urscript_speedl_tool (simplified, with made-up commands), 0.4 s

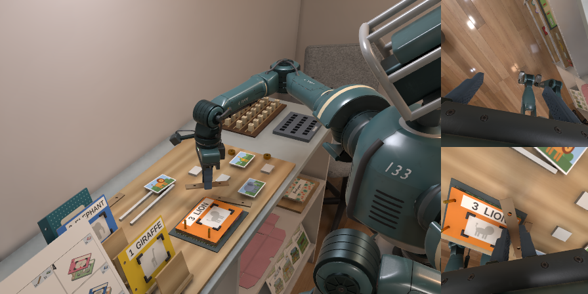R -19 737 1101, 0 100 0, -20 0 98, 19. L 141 562 377, 0 100 0, -28 0 96, 110. Base. Camera 827, 1 49 87, 100 -2 0

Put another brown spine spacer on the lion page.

right: speedl(in_tool([0.077, -0.233, -0.002, 0.00, 0.00, 1.16]), a=5)
right: rq_move(254)
left: speedl(in_tool([0.000, 0.000, 0.000, 0.00, 0.00, 0.00]), a=5)
left: rq_move(0)
set_base([0.000, 0.000, 0.000])
